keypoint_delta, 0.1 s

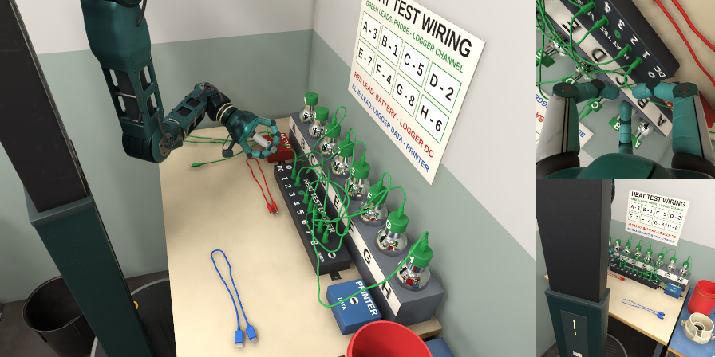R 27 660 887, 77 64 -4, -24 36 90, 21, tips 0 -19 136, 17 10 137, -16 9 137. Base. Camera 797, 1 65 76, 100 -1 0

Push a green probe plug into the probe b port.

R494493501500500503502497495t500500500i500500500m501500500 B500500500
